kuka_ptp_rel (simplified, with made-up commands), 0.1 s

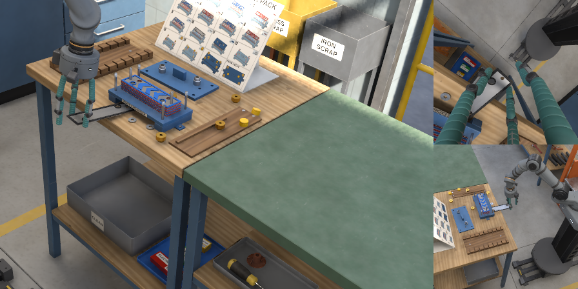R joints 23 14 46 106 -20 43 -127, 451 -284 891, -16 2 -99, -98 8 17, 65. Torso joints 819. Base. Camera -370 -1475 1812, 64 52 -57, 68 -73 10

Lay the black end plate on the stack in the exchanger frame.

PTP_REL {A1 0.24, A2 -0.34, A3 0.25, A4 -0.82, A5 -0.55, A6 0.79, A7 -1.14}
GRIP(51.5)
